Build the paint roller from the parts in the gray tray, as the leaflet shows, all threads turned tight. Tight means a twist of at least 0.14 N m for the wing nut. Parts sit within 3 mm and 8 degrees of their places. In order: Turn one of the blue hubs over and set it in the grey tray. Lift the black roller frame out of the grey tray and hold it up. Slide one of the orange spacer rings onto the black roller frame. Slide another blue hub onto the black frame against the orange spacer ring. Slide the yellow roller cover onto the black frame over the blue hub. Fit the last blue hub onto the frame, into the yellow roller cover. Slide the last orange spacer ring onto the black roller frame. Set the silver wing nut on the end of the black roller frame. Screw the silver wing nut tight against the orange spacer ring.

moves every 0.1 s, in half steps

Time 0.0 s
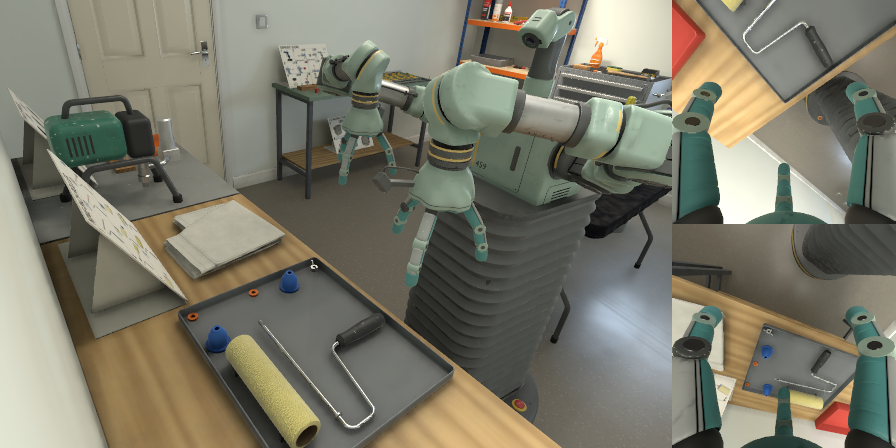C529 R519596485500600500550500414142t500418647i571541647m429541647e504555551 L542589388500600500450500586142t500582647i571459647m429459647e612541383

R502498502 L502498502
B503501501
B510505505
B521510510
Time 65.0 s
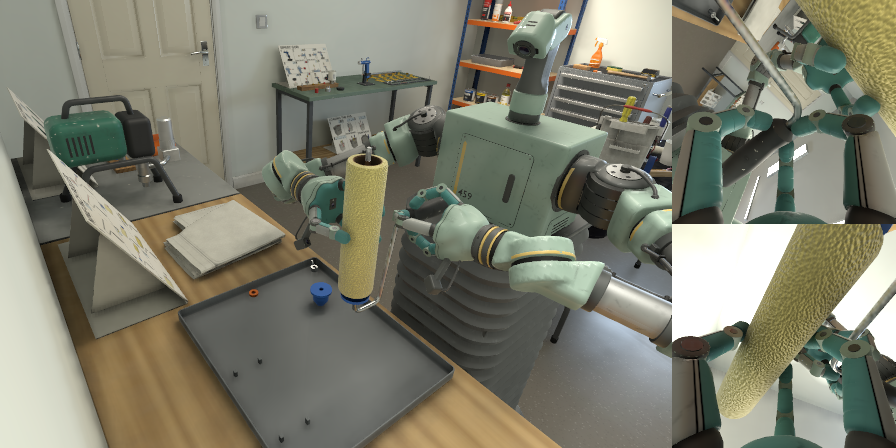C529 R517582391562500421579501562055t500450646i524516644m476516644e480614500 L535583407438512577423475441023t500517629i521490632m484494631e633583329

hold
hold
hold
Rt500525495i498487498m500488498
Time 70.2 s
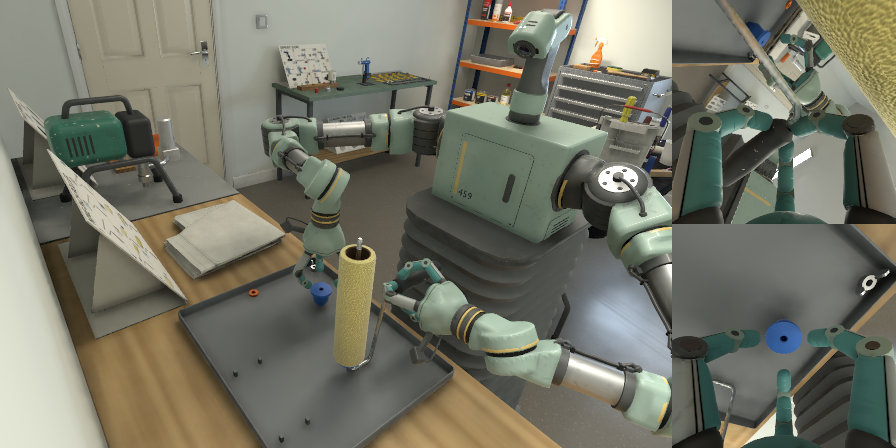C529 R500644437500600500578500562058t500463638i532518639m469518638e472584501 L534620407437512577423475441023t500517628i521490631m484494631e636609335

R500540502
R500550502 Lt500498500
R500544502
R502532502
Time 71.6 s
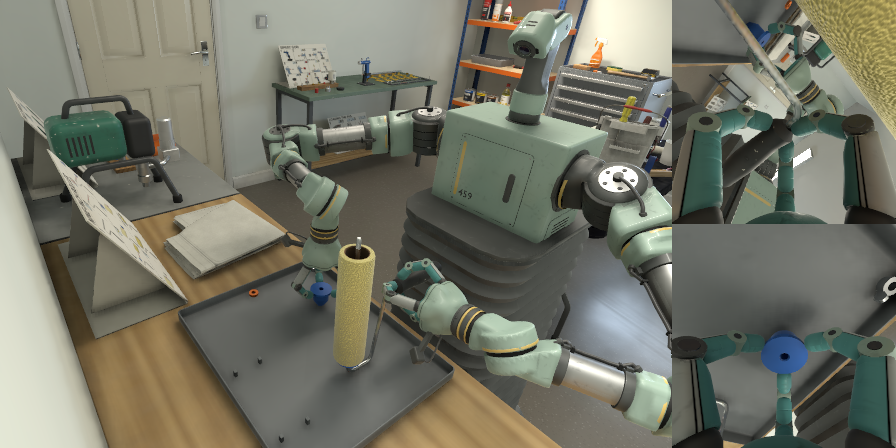C529 R500653438500600500578500562047t500468633i528516633m473516633e473590502 L534620407437512577423475441023t500517629i521490631m484494631e636609334

Ri496497500m504498500
Ri501500500m500500499
Rt500500503i498500499m503498498
Rt500502502i495498497m505497497
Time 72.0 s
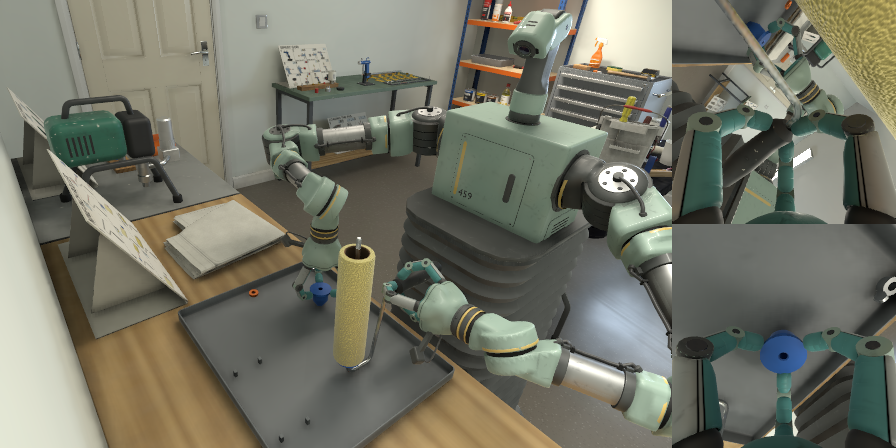C529 R500653438500600500578500562046t500467635i527515633m474515632e473590502 L534620407437512577423475441023t500517629i521490631m484494631e636609334

Rt500504500i492496496m508495496
Rt500505499m507496497
Ri494497498
Rm506497498 Lt501498499
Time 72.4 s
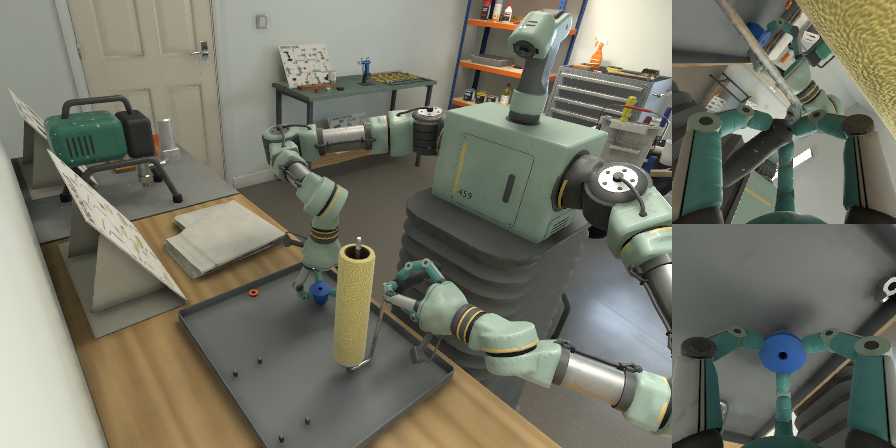C529 R500653438500600500578500562044t500468636i526514632m475514632e473590502 L534620407437512577423475441023t500517629i521490631m484494631e636609334

hold
Rt500505498
hold
hold
R500490500
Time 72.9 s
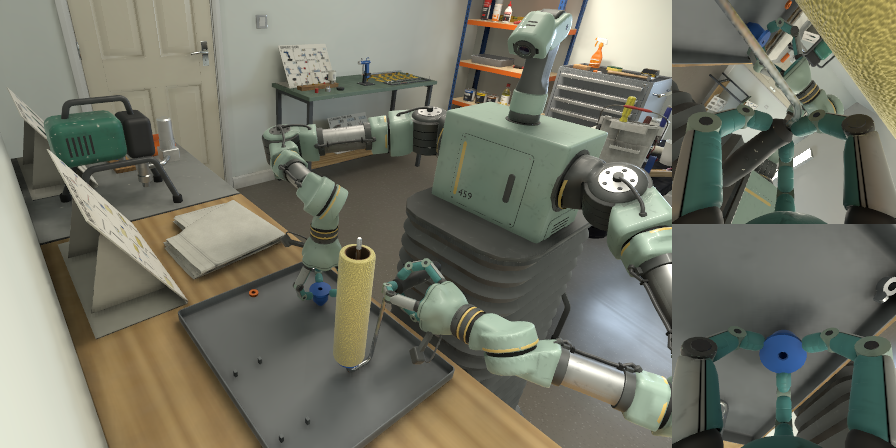C529 R500653438500600500578500562044t500468636i526514632m475514632e473590502 L534620407437512577423475441023t500517629i521490631m484494631e636609335

R500480500
R502456500
R502432502
R502402502
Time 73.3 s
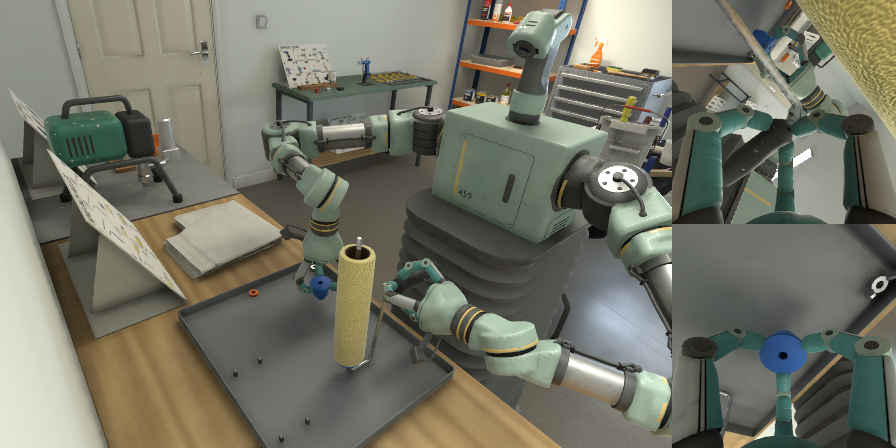C529 R500647437500600500578500562044t500468636i526514632m475514632e472587502 L534620407437512577423475441023t500517629i521490631m484494631e636609335

R500380502
R502360502
R502350502t500505497i495497498
R502342502
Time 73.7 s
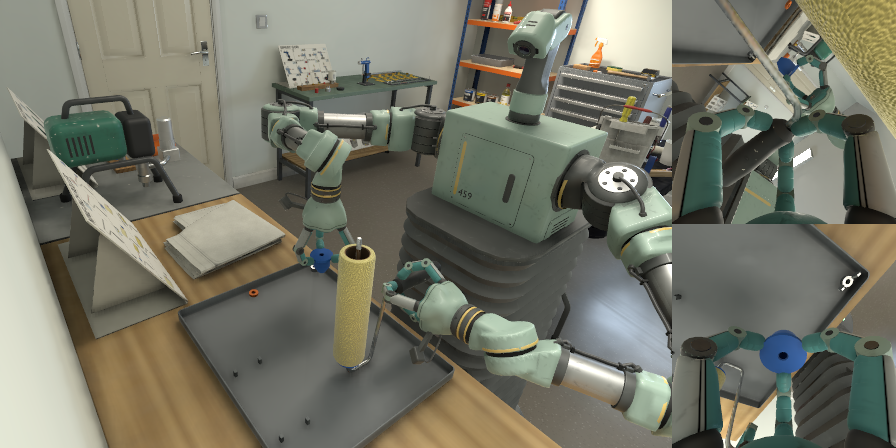C529 R500630437500600500578500562044t500468635i526514632m475514632e472575501 L534620407437512577423475441023t500517629i521490631m484494631e636609335

R502340502
R502338500
R504340498
R510346483
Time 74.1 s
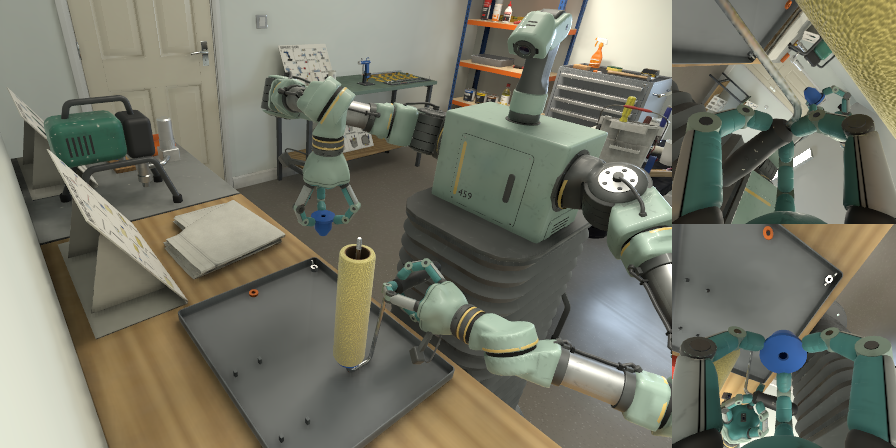C529 R500606437500600500578500562044t500469635i526514633m475514632e473559501 L534620407437512577423475441023t500517629i521490631m484494631e636609335

R515358463
R524374434
R532388408500500502500
R537398391
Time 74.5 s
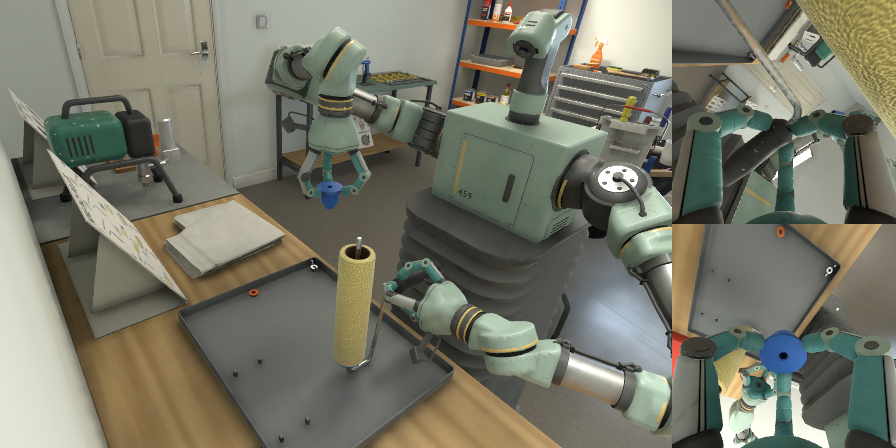C529 R503583427500600500578500562044t500469635i526514633m475514632e478545492 L534620407437512577423475441023t500517629i521490631m484494631e636609335

R540404381
R541408377
R541414377
R541430373500500502500
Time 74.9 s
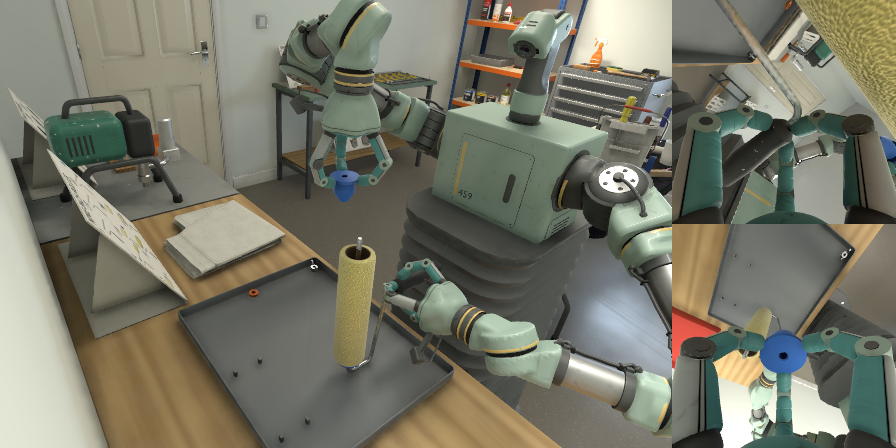C529 R509570408499600500578500562044t500469635i526514633m475514632e488533474 L535620407437512577423475441023t500517629i521490631m484494631e636609334

R543450375
R538474385 Li476506484
R532490404i496497499m505497498
R519498437
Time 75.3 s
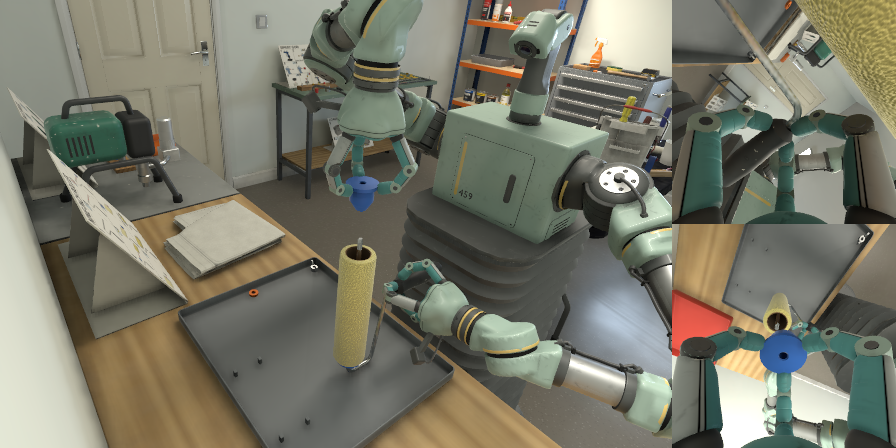C529 R514566390499600501578500562044t500469635i527514633m475514632e501527457 L535620406437512577423475441023t500517629i521490631m484493631e636609335

hold
hold
hold
L500498504
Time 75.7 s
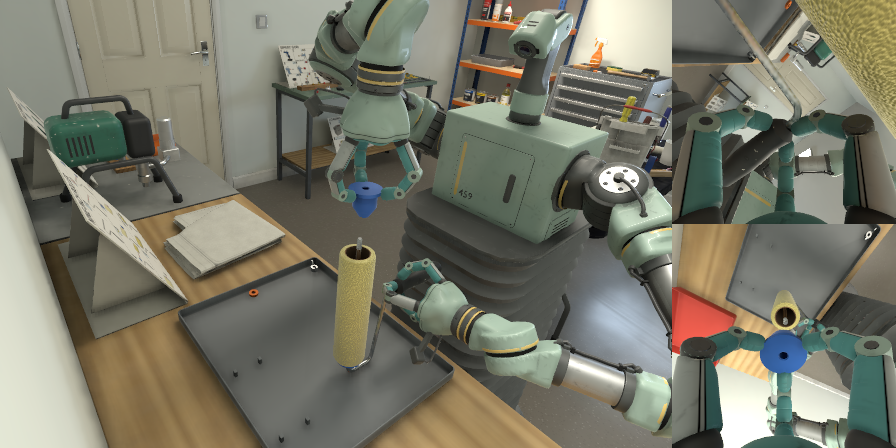C529 R515566388498600501578501562044t500469634i527514633m476514632e504527454 L534620407437512577423475441023t500517629i521490631m484493631e636609334

hold
hold
Lm519502487
hold
R499498506
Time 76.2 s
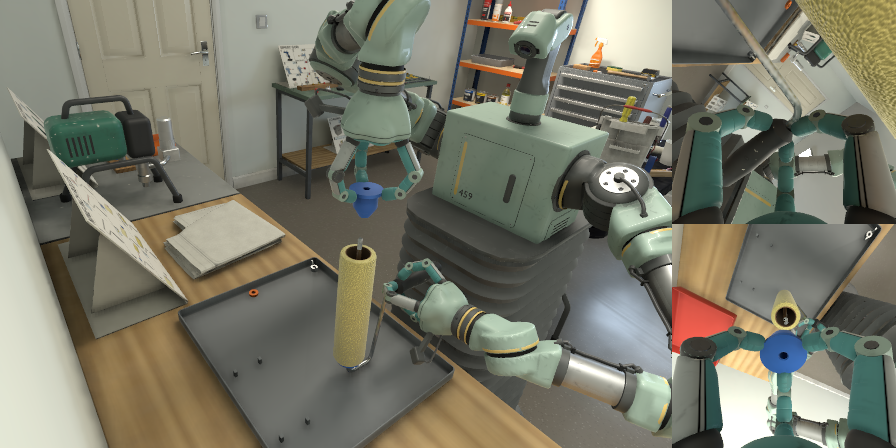C529 R515566387498600500578501562044t500469634i527514633m476514632e504527454 L535620407437512577423475441023t500517629i521490631m484494631e636609335

Re496510496
R499498506
hold
hold
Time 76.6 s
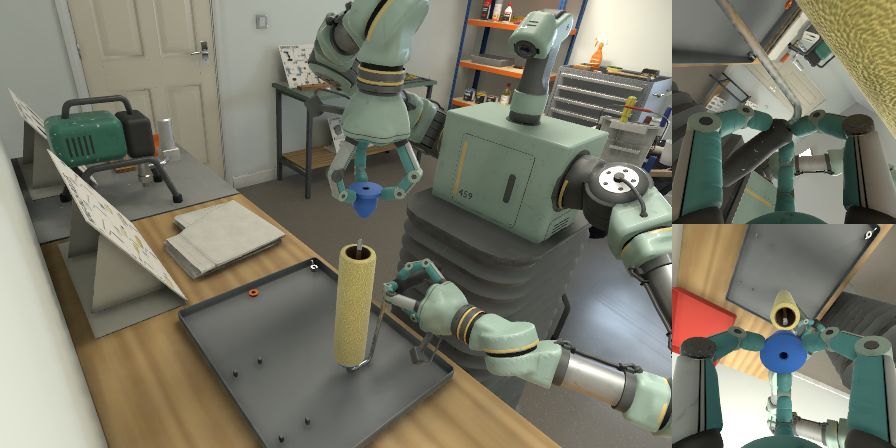C529 R515566388498600500578501562044t500469634i527514633m476514632e504528454 L535621407437512577423475441023t500517629i521490631m484494631e636609335

hold
hold
R501508506
R501518506502500502500i494498498m504496499
R499534508
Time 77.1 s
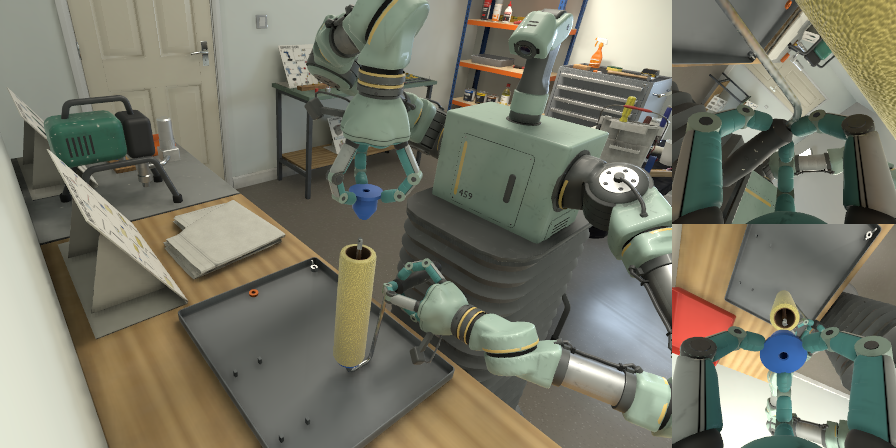C529 R515567388498600501578501562044t500469634i527515633m475514632e503529454 L535621407437512577423475441023t500517629i521490631m484494631e636609335

R497546508504500504500
R497548508
R499544506502500504500
R499536506
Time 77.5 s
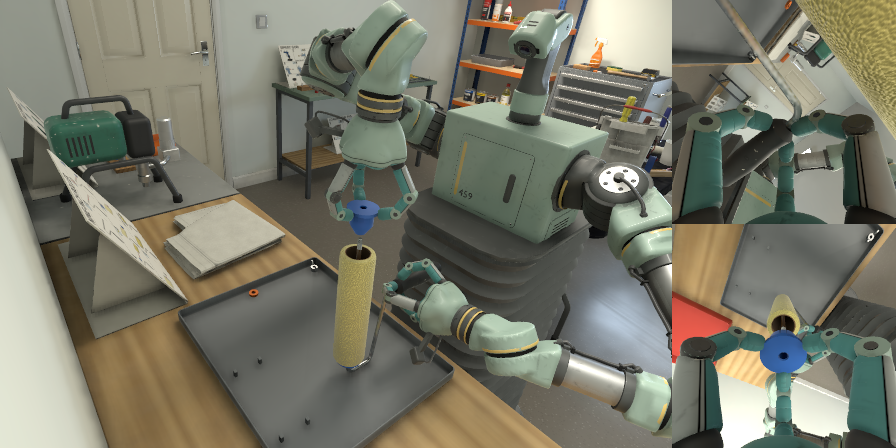C529 R514574389496600502578501562044t500469634i526515633m475514633e500533453 L535621407437512577423475441023t500517629i521490631m484494631e636609335

R502530504
R500534504i496496498m506497497
R500542504
R500554502
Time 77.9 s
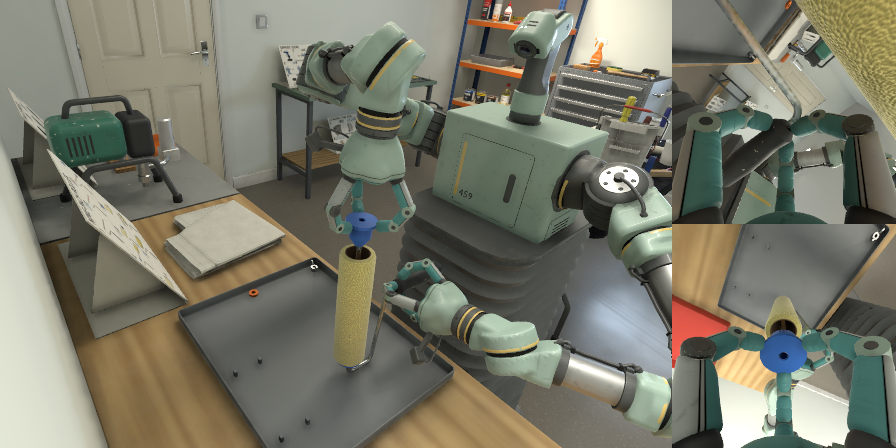C529 R514580389496600502578502562044t500469634i527514633m475514632e498536453 L535620407437512577423475441023t500517629i521490631m484494631e636609335

R500560502
R500556502
R500546504
R500530504
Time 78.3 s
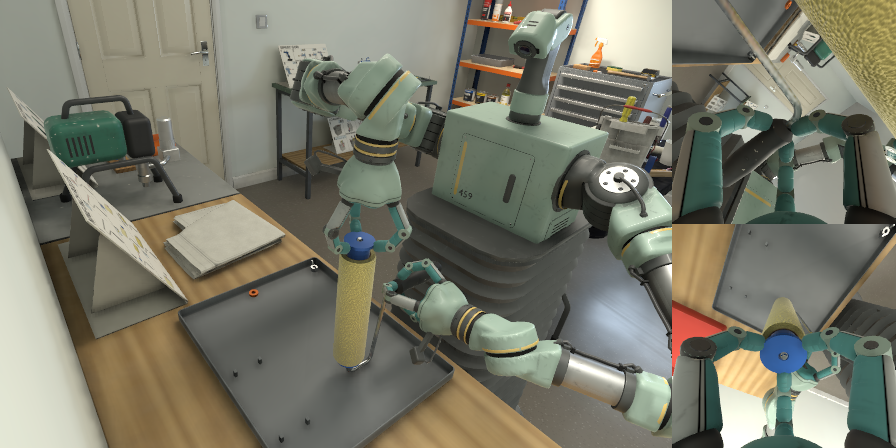C529 R514589389496600502578502562044t500469634i527514633m475514632e495543453 L535620407437512577423475441023t500517629i521490631m484494631e636609334

hold
hold
hold
hold
Rt500504497i496498499m503498499
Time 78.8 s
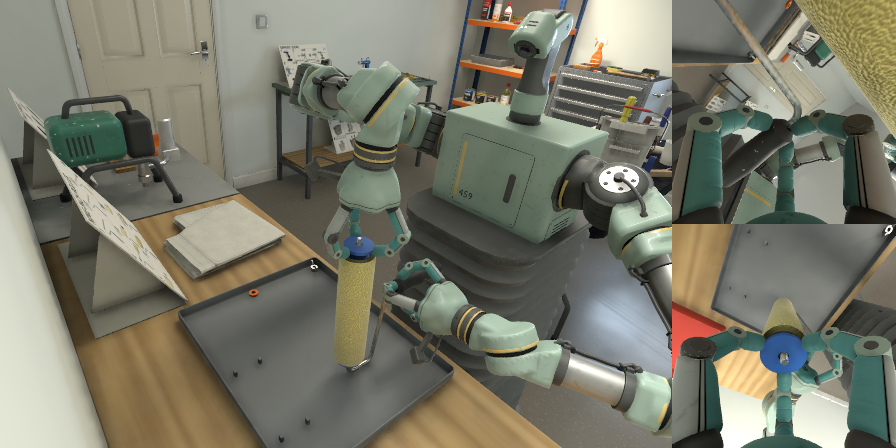C529 R514591389496600502578502562044t500469634i527514633m475514632e495544453 L535620407437512577423475441023t500517629i521490631m484494631e636609335

Rt500501500i499499500m501499500
Rt500499501i501500500m499500500 Li476506485
Rt500498502i502501500m498501500
Rt500497504i503502501m497502501
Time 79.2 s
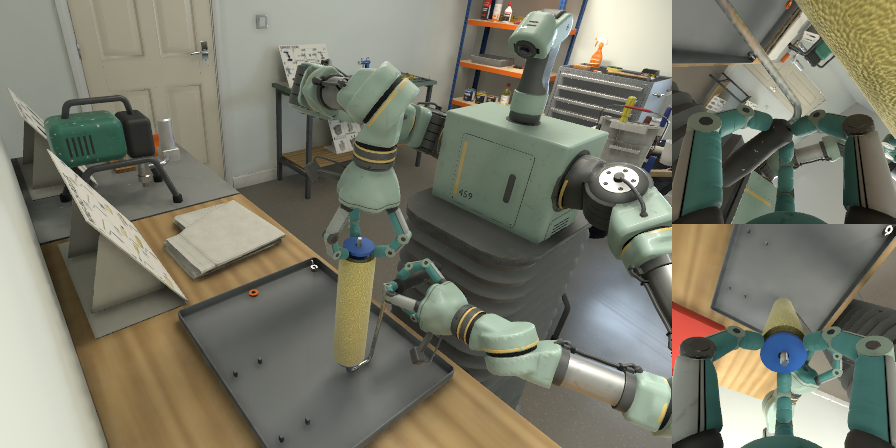C529 R514591389496600502578502562047t500467635i528515634m474515633e494544453 L535620407437512577423475441023t500517629i521490631m484494631e636609334

Rt500497504i503502502m497502502
R502498504t500498502i503502504m496502504
Rt500500499
Rt500500497i500501501
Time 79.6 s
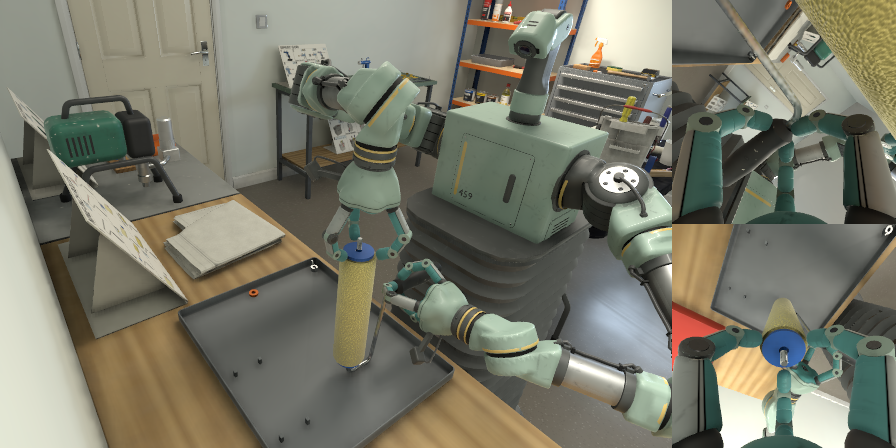C529 R514591389496600502578502562055t500465638i532518638m469518636e494544453 L535621407437512577423475441023t500517629i521490631m484494631e636609335

Rt500500498
Rt500499500
R500484504
R498470504
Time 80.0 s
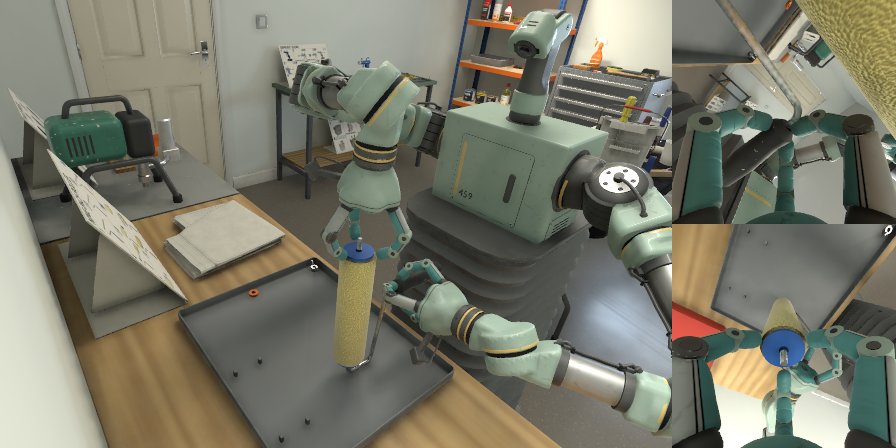C529 R514590389496600502578502562055t500464637i531518637m469518637e494544453 L535621407437512577423475441023t500517629i521490631m484494631e636609335

R489448513
R474438526t500502498i496498496m504498496
R448442548t500512496i489494496m511494496
R422458570t500511496m510494497
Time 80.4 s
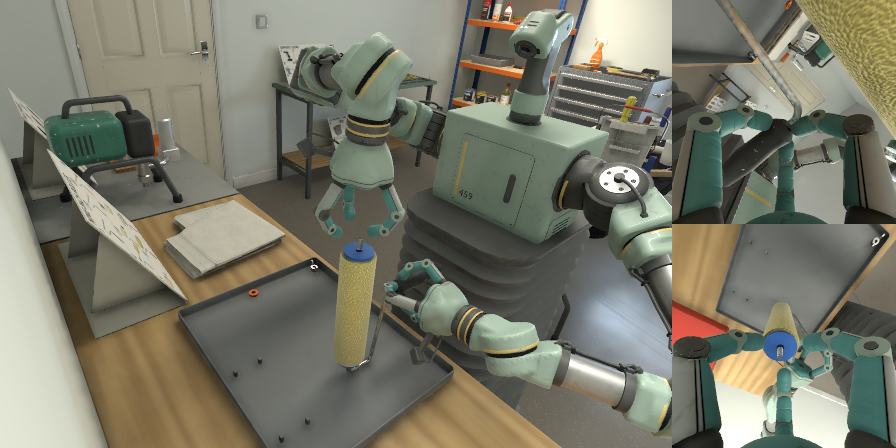C529 R511583391495600502578502562046t500468635i527516634m473516634e495538456 L535621407437512577423475441023t500517629i521490632m484494631e636609335

R398480588500500498500t500508497e448498590
R387498599i497498499
R381514602498500498500t500492502i498499499m502499499
R381522604t500501500m501500500
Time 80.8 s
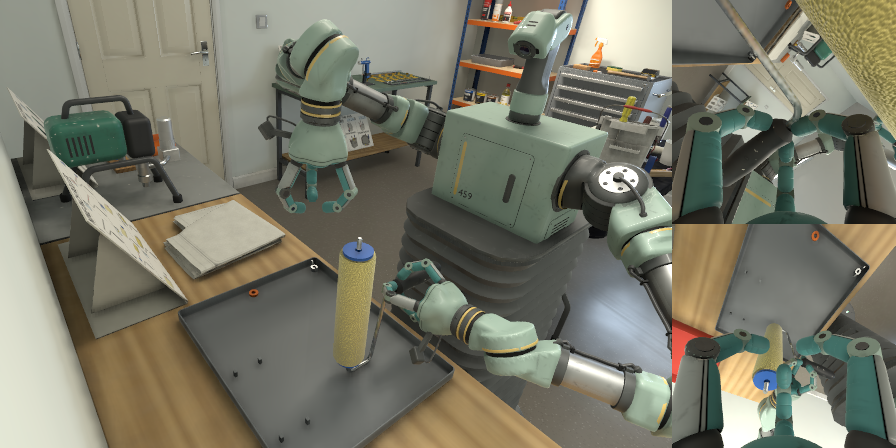C529 R495581404496600502578502562032t500474633i520512633m480512633e487538471 L534621407437512577423475441023t500517628i521490631m484494631e636609335

R381526604
R381526604500500498500
R381530602 L502498502500500500500
R385534599
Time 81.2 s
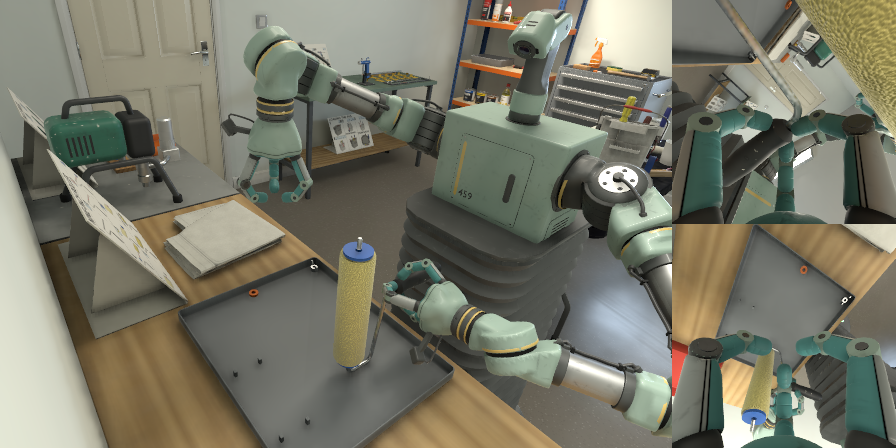C529 R475586422498600501578501562030t500477633i520512632m480512633e480542488 L534621407437512577423475441023t500517629i521490631m484494631e636609335

R400552586
R422574570500500500500 L500496502
R450604546
R474628526498500498500
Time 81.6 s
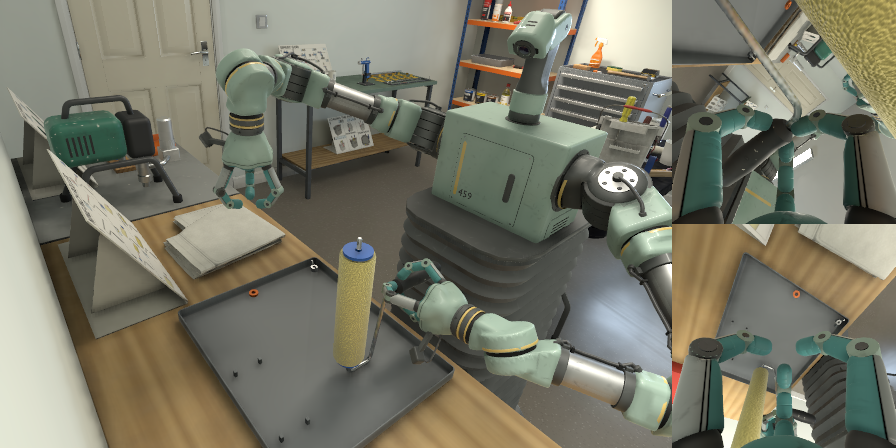C529 R462598432498600501578501562030t500477633i520512632m480512633e476548499 L534621407437512577423475441023t500517629i521490631m484494631e636609335

R491646511
R500654504e479606510
R502656502e483608507
R504656502
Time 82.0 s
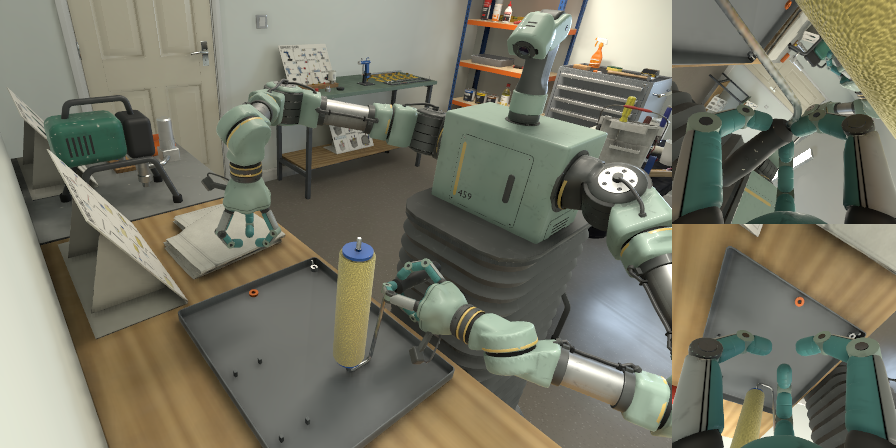C529 R462622433499600501578500562030t500477633i520512632m480512633e473563502 L534621407437512577423475441023t500517628i521490631m484494631e636609334

R502650502498502498500
R502642502
R502614502
R502582502
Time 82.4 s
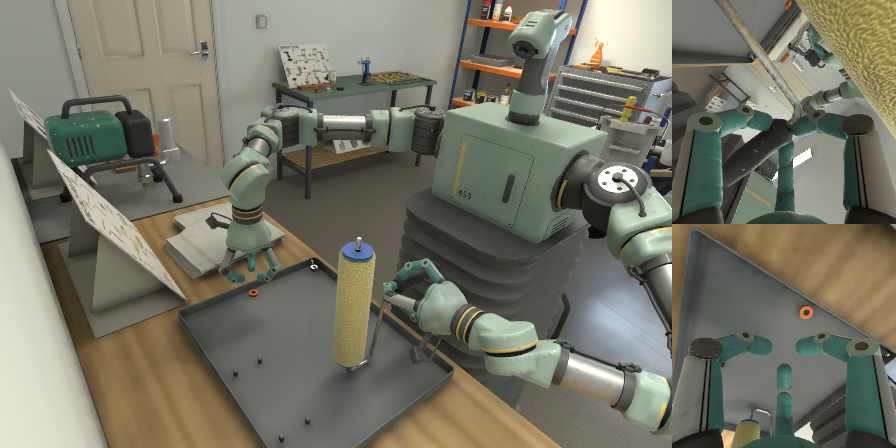C529 R462643433500600501579500562030t500477633i520512632m480512633e472577502 L534620407437512577423475441023t500517629i521490631m484494631e636609334

R504548500
hold
hold
R502500502
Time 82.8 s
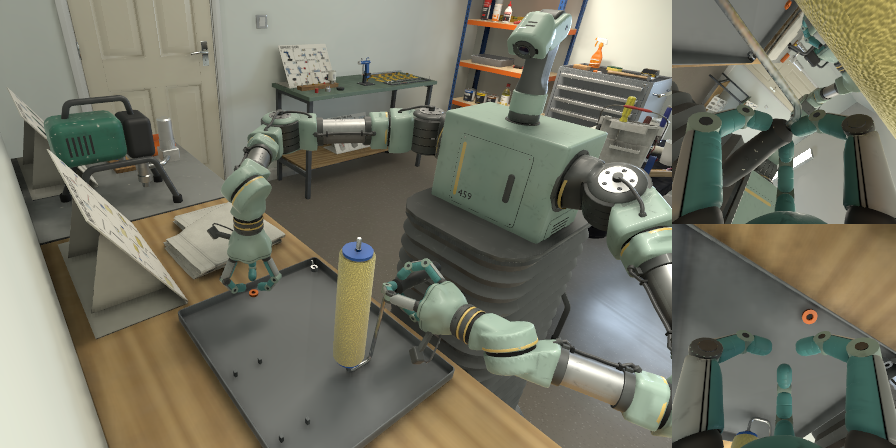C529 R462647433500600500579500562030t500477633i520512632m480512633e472581502 L534620407437512577423475441023t500517629i521490631m484494631e636609334

hold
hold
Rt500492500i508504500m492504500
Rt500488505i515508509m485508509
Rt500483513i514508513m486508513
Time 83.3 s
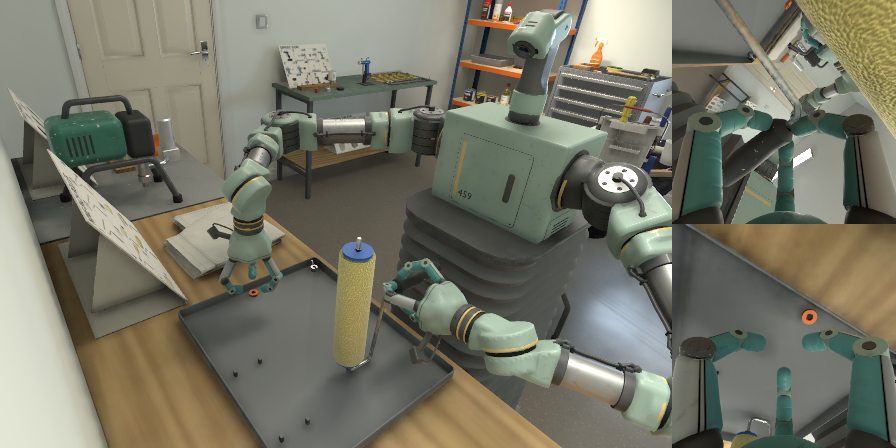C529 R462647433500600500579500562051t500467636i530517638m470517638e472581502 L534620407437512577423475441023t500517629i521490631m484494631e636609334

Rt500486513i511506511m489506511
Rt500492507i506504505m494503505
Ri503502502
Ri501501501
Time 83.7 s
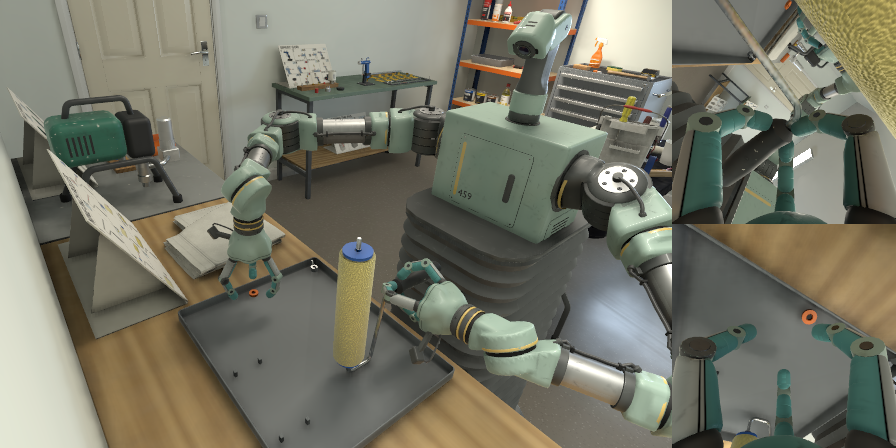C529 R462647433500600500579500562071t500457647i538522646m462522646e472581502 L534620407437512577423475441023t500517629i521490631m484494631e636609334

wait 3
R502498500
R502500500
hold
hold
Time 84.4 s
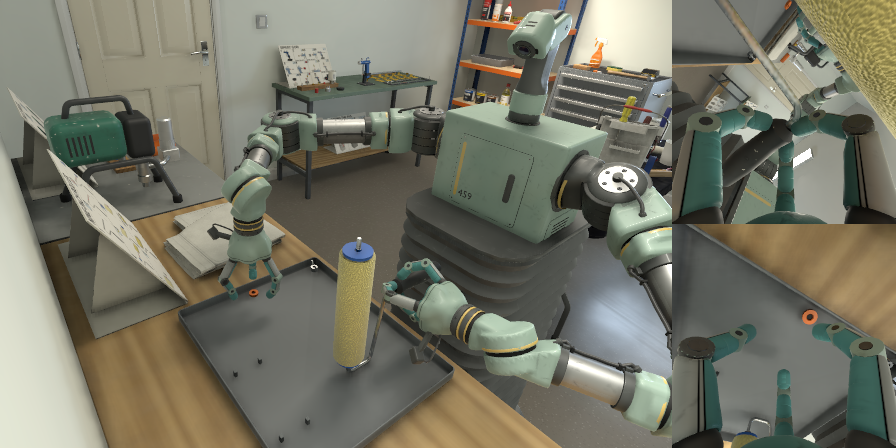C529 R462648433500600500579500562072t500456646i538522647m462522646e472581502 L534620407437512577423475441023t500517629i521490631m484494631e636609334

R500500500
hold
R500502500
Lt501497499
R502502502 Lt501497499
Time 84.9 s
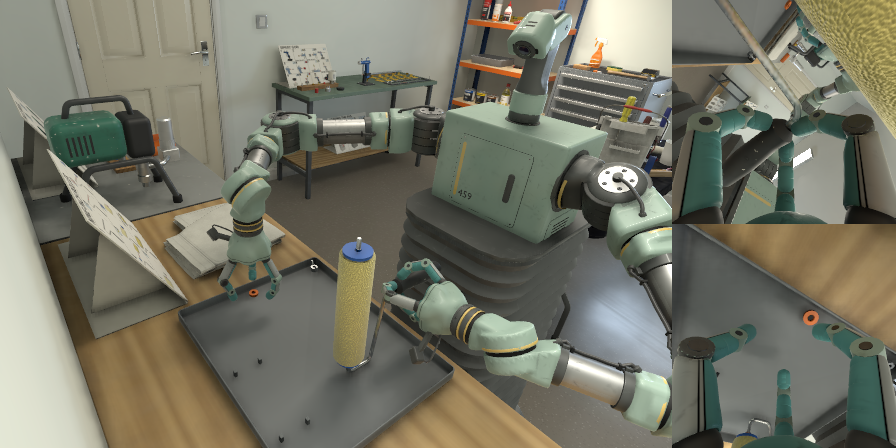C529 R462648432500600500579500562072t500456646i538522647m462522646e472582502 L534620407437512577423475441023t500517629i521490631m484494631e636609334

Lt501498499
R502500502 Lt501498499
R502500500 Lt501498499
R502502500 Lt501498499
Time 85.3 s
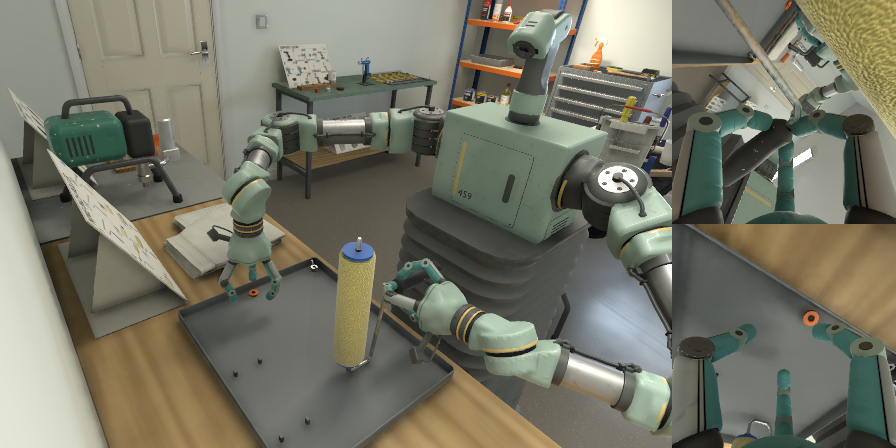C529 R462648432500600500579500562072t500456646i538522647m462522646e472582502 L534620407437512577423475441023t500517628i521490631m484494631e636609334

R502508500 Lt501498499
R502520500 Lt501498499
R502538502 Lt501498499
R502548502 Lt501498499
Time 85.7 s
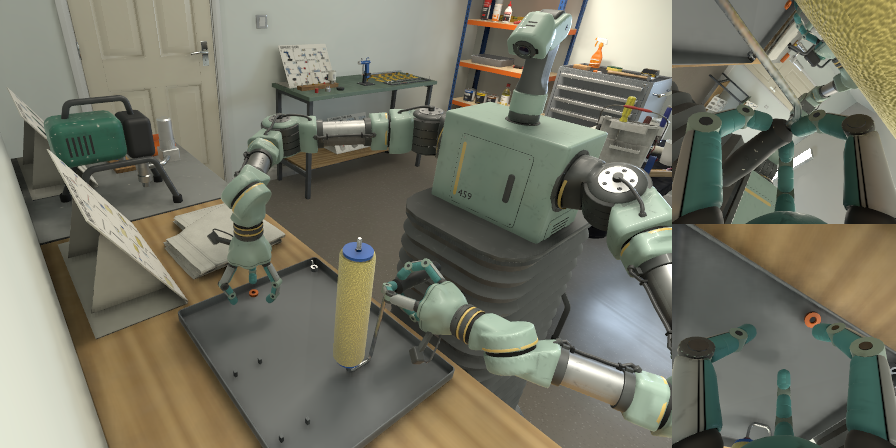C529 R462650432500600500579500562072t500456646i538522647m462522646e472583501 L534620407437512577423475441023t500517628i521490631m484494631e636609334

R502544502 Lt501498499
R502530498 Lt501498499
R503516494 Lt501498499
R503506486 Lt501498499
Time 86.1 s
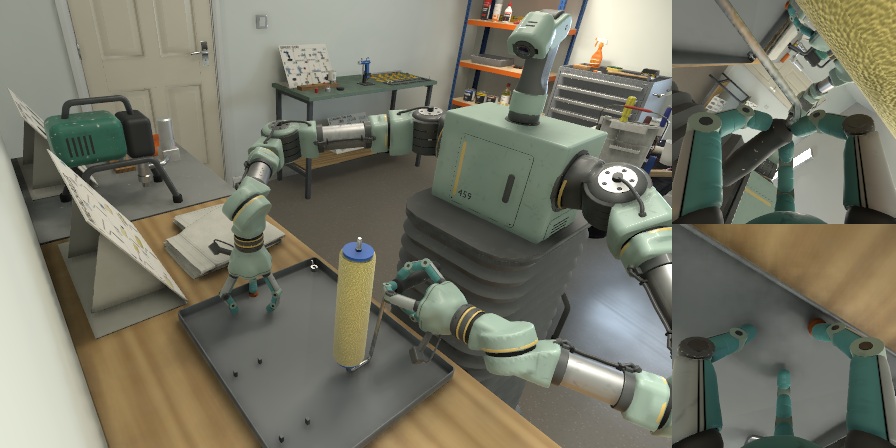C529 R462657432500600500579500561072t500456646i538522646m462522646e472587501 L534620407437512577423475441023t500517628i521490631m484494631e636609334

R506502478 Lt501498499
R506500472 Lt501498499m518502487
R506498472 Lt501498499
R506490476i499499500 Lt501498499
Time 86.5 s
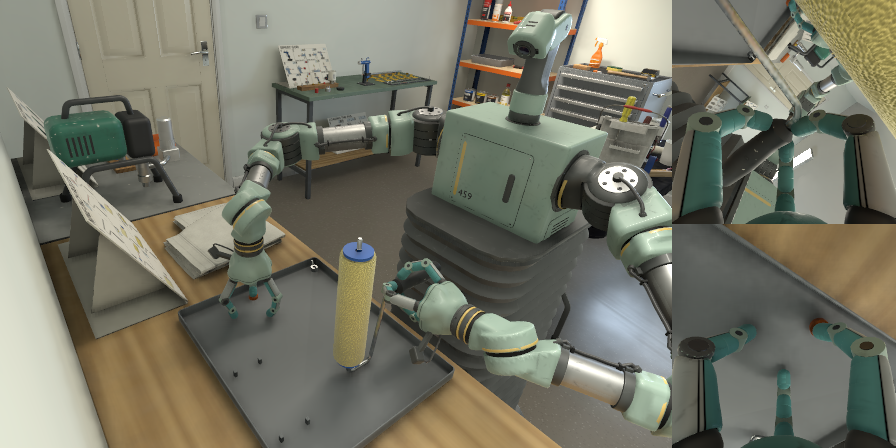C529 R462658428500600501579500562072t500456646i539523646m462522646e473587497 L534620407437512577423475441023t500517628i521490631m484494631e636609335

R503474486 Lt501498499
R502460496498502500500t500506493i493496492m507496490 Lt501498499
R499452506498508500500t500510489i489494486m511494486
R501460514500516500500t500511488i490494488m510495489
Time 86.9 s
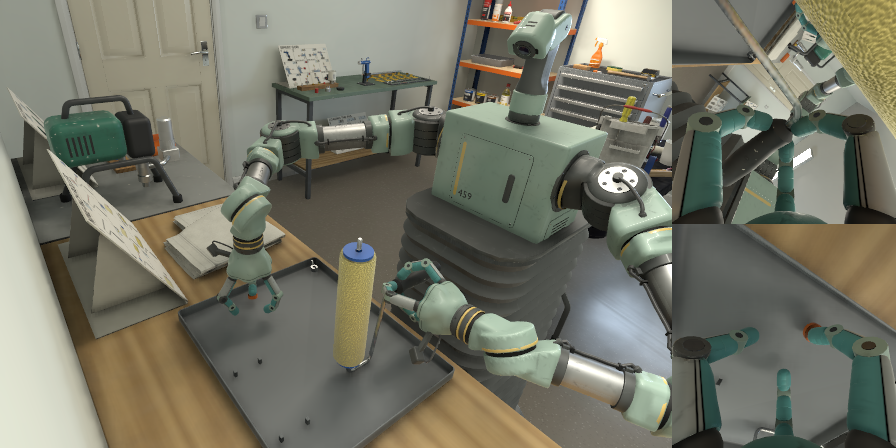C529 R462653427500600500579500561056t500463640i531518639m470517638e472585496 L534620407437512577423475441023t500517628i521490631m484494630e636609334

R498474522500526500500t500510493i491495494m509495495
R498488526500532500500i492496498m508496499
R498498528500534500500i495497499m505497499
R497502530500536500500t500503499i497498499
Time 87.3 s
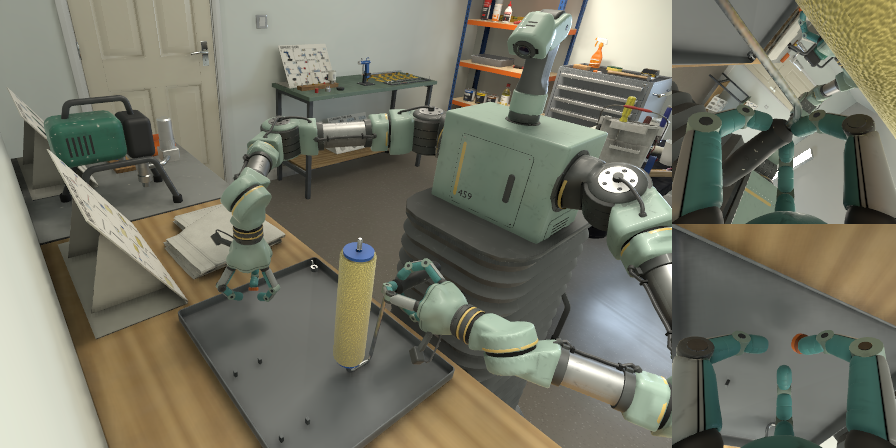C529 R462651429500600500586500551036t500473633i522513633m478513633e472584499 L534620407437512577423475441023t500517628i521490631m484494630e636609334

R497500530500536500500t500497501m501499499
R497500530500536500500t500501499i495497498m505497498
R497500530500536500500t500503498i493496497m507496497
R497502530500534500500t500505497i493496497m507496497
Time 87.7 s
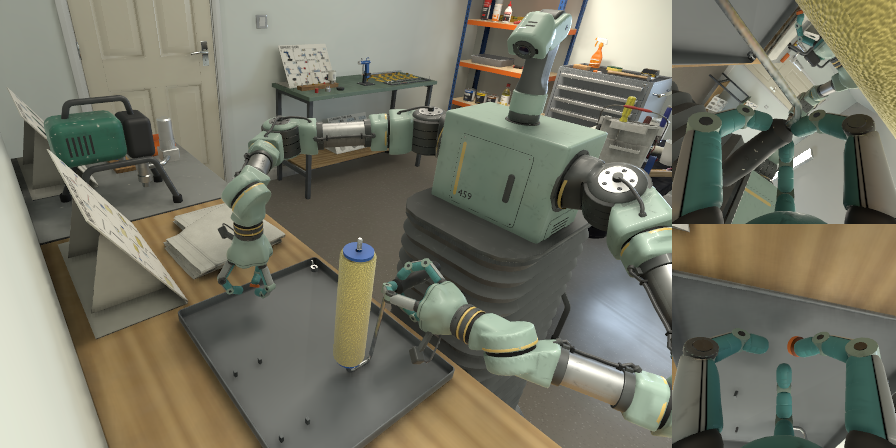C529 R461651434500600500595500531027t500474632i517510631m483510631e472585504 L534620407437512577423475441023t500517628i521490631m484494630e636609334

R498502526500532500500 Lt501498500
R498500522500526500500t500501501i506503503m495503502 Lt501498500
R499498516500518500500i509505504m494504503
R501498510500510500500t500500502i509505504 Lt501498499
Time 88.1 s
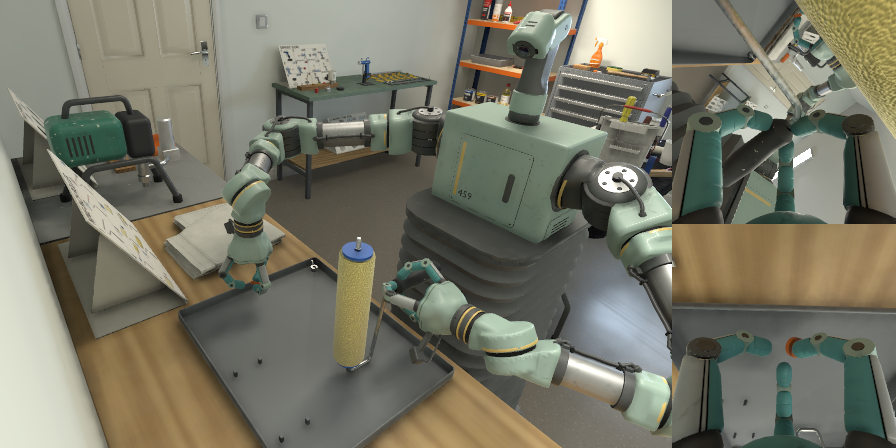C529 R461652438500600500599500517027t500477632i518510632m483510631e472586507 L534620407437512577423475441023t500517629i521490631m484494631e636609334

R502498504 Lt501498499
Ri503502501 Lt501498499
Lt501498499
Ri500501500 Lt501498499
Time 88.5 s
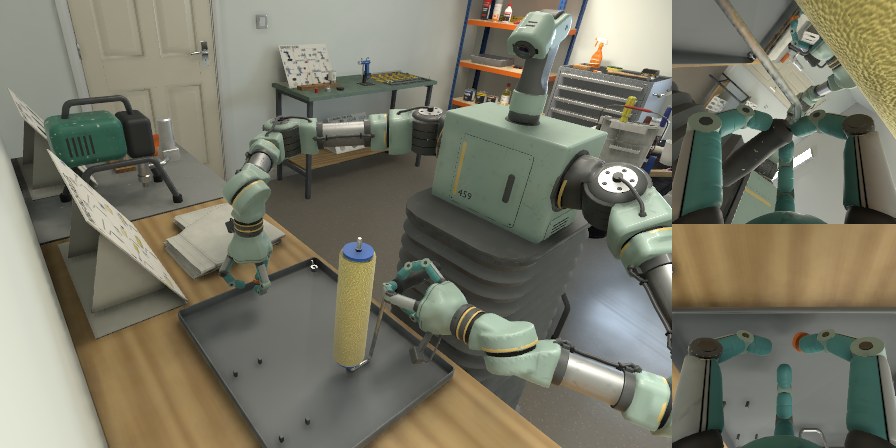C529 R461652438500600500599500515032t500477633i523513634m481512632e472586507 L534620407437512577423475441023t500517628i521490631m484494630e636609334

Ri499499500
Ri498499500
Ri498498499
Ri498498499
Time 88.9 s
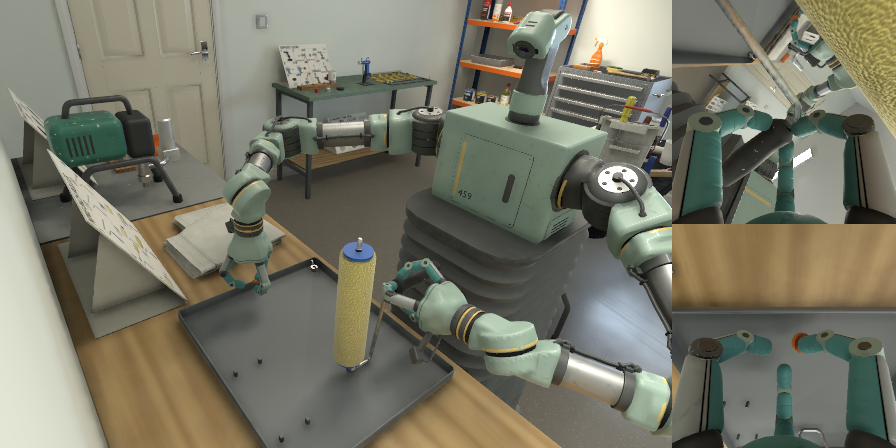C529 R461652438500600500599500515031t500477633i522513634m481512632e472586507 L534620407437512577423475441023t500517628i521490631m484494630e636609334

Ri498499499
Ri498499499
hold
Ri498499500
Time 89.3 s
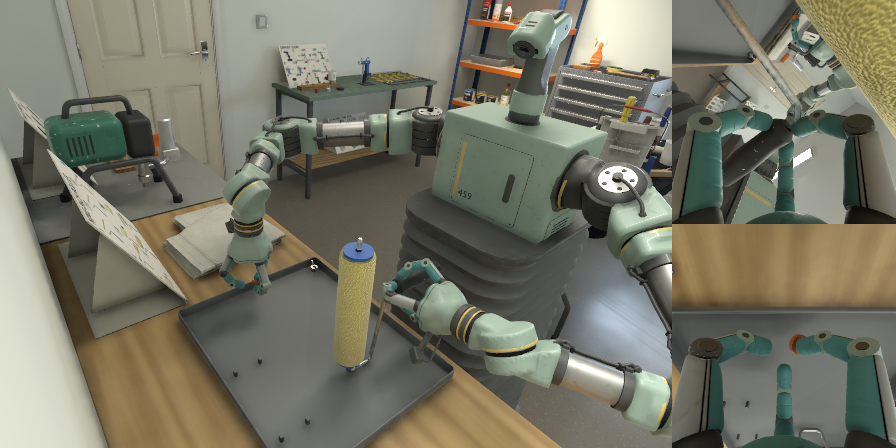C529 R461652438500600500599500515030t500477633i520511633m481512632e472586507 L534620407437512577423475441023t500517628i521490631m484494630e636609334

R502496500
Ri499500500
hold
Lt501498500
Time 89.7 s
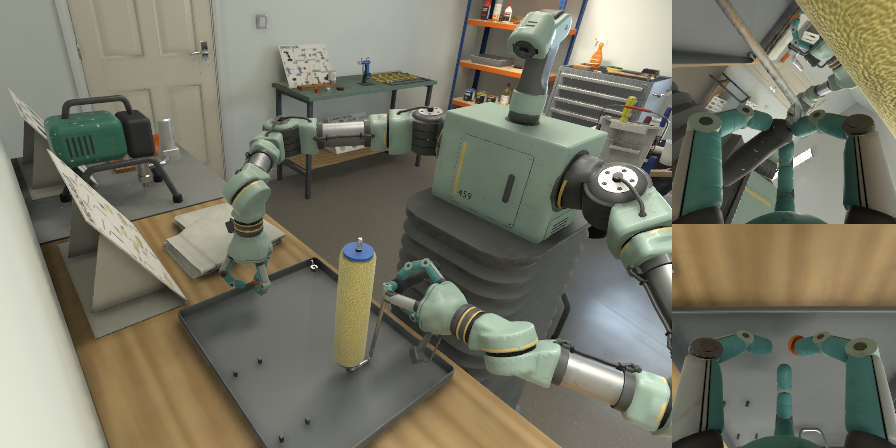C529 R461652438500600500599500515029t500477633i519511633m481512632e472586507 L534620407437512577423475441023t500517628i521490631m484494630e636609334

R502498500i501500500 Lt501498500
hold
Lt501498499
R502498500i501501500 Lt501498499
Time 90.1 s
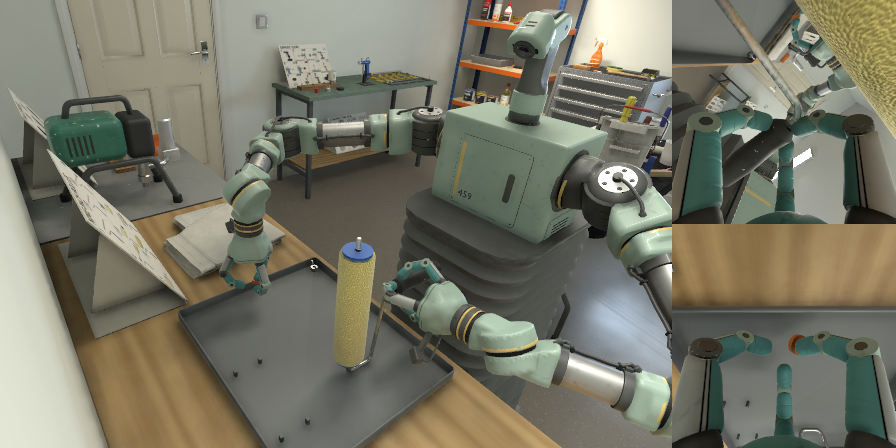C529 R461652438500600500599500515029t500477633i520511633m481512632e472586507 L534620407437512577423475441023t500517629i521490631m484494631e636609334

R505504492 Lt501498499
R510512483 Lt501498499
R515524471
R517532463
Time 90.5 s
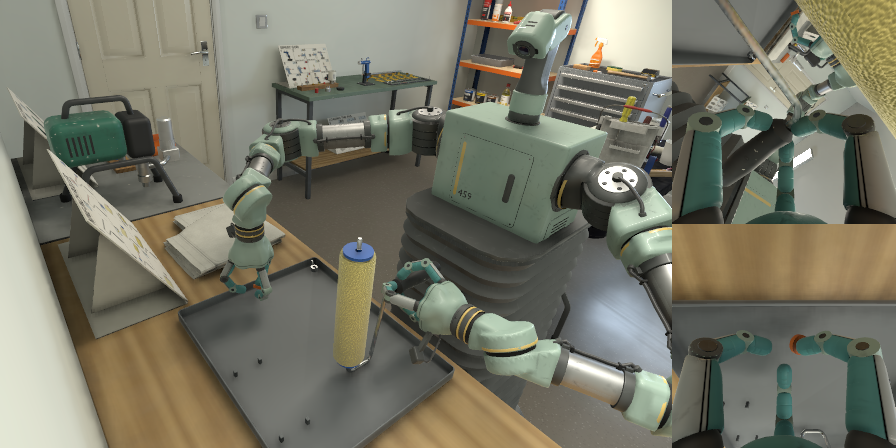C529 R462653436500600500599500515030t500477633i520512633m481512632e472587505 L534620407437512577423475441023t500517628i521490631m484494630e636609334

R515536467
R510532475
R505526484
R501520488i500500499
